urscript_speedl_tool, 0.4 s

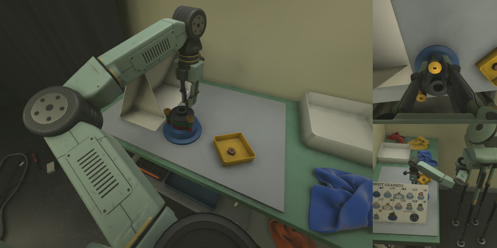R 7 330 461, 0 100 0, 82 0 -57, 25. Base. Head 18 45. Camera 459, 0 71 71, 100 0 0

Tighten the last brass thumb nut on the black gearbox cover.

speedl(in_tool([0.000, 0.000, 0.001, -0.01, 0.01, 0.67]), a=5)
rq_move(170)
set_base([0.000, 0.000, 0.000])
set_head([0.00, 0.00])
